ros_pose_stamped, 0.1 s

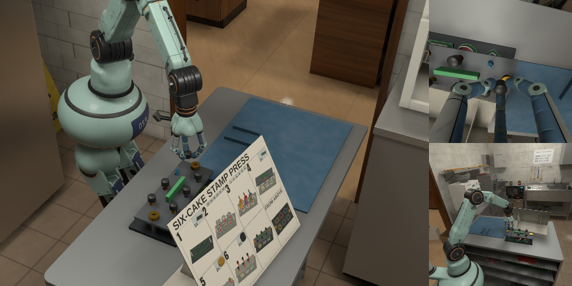R 388 -342 134, 1 0 -100, 47 88 1, 20, tips 0 -17 146, 15 9 146, -16 9 146. Base. Camera 859 -1611 1211, -23 76 -61, 95 31 2
pose: {position: {x: 0.3883, y: -0.3418, z: 0.1337}, orientation: {x: 0.244, y: 0.970, z: 0.003, w: 0.006}}
gripper: {position: 0.0197}
thumb: {thumb_x: 0.0000, thumb_y: -0.0172, thumb_z: 0.1461}
index: {index_x: 0.0152, index_y: 0.0092, index_z: 0.1458}
middle: {middle_x: -0.0161, middle_y: 0.0094, middle_z: 0.1458}
base: {forward: 0.0000, left: 0.0000, turn_left: 0.000}

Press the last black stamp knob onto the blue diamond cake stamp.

pose: {position: {x: 0.3686, y: -0.3603, z: 0.1318}, orientation: {x: 0.244, y: 0.970, z: 0.001, w: 0.004}}
gripper: {position: 0.0050}
thumb: {thumb_x: 0.0000, thumb_y: -0.0130, thumb_z: 0.1445}
index: {index_x: 0.0098, index_y: 0.0058, index_z: 0.1435}
middle: {middle_x: -0.0104, middle_y: 0.0061, middle_z: 0.1434}
